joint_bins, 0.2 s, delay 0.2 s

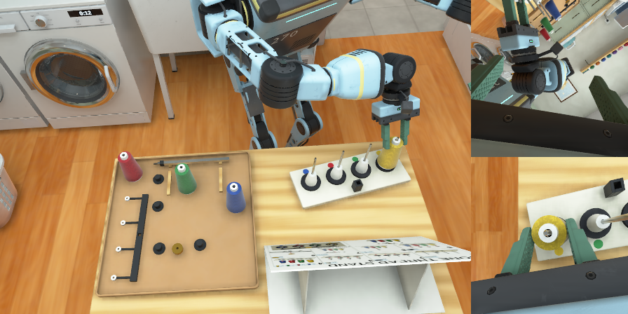R joints 125 3 -99 88 -113 86 99, 565 37 124, 49 -11 -86, -21 -98 0, 41. L joints 116 28 -57 41 135 -104 51, 616 184 318, -27 -89 -38, 50 -46 73, 110. Torso joints 384. Base. Camera 954 -587 1008, -52 20 -83, 44 89 -6

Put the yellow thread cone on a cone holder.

128 128 128 128 128 128 128 129 128 128 128 128 128 128 128 255 128 128 128 128
